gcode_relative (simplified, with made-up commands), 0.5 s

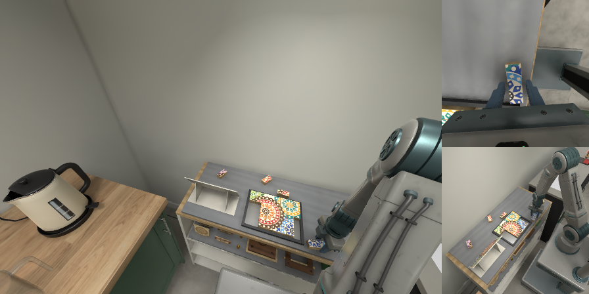R 372 -140 847, 0 0 -100, -99 -15 0, 41. Base. Camera 6 174 1556, 75 22 -62, 28 -96 0

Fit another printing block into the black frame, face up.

G91 G1 X-0.1 Y0.0 Z3.2 A0.0 B0.0 C0.0 S1.3
